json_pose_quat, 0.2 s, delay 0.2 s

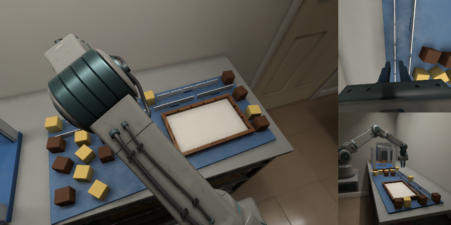R 652 250 115, 0 0 -100, -99 -13 0, 20. Base. Camera 130 134 696, 54 -18 -82, -31 -95 1
{"arm": {"position": [0.652, 0.250, 0.115], "rotation": [0.000, -0.751, 0.661, -0.002], "gripper": 0.020}, "base": [0.000, 0.000, 0.000]}

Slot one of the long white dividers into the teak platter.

{"arm": {"position": [0.652, 0.249, 0.081], "rotation": [0.000, -0.727, 0.686, -0.002]}}
